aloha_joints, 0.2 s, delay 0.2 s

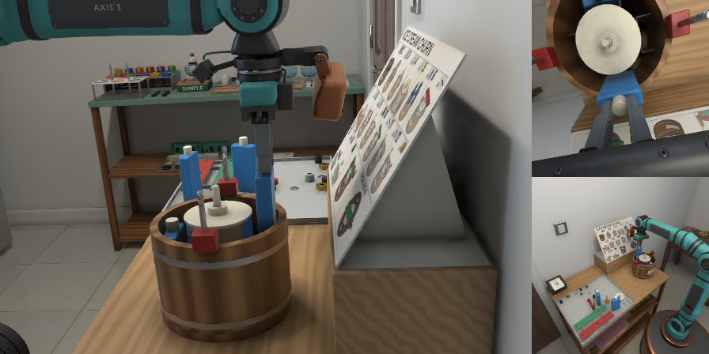R joints -12 -3 94 0 88 -5, 618 115 1038, -1 0 -100, -29 96 0, 19. Camera 930 -628 1284, -37 87 -32, 93 37 -7
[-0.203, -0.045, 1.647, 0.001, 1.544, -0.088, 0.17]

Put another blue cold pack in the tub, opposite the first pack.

[-0.202, -0.045, 1.669, 0.001, 1.522, -0.088, 0.00]
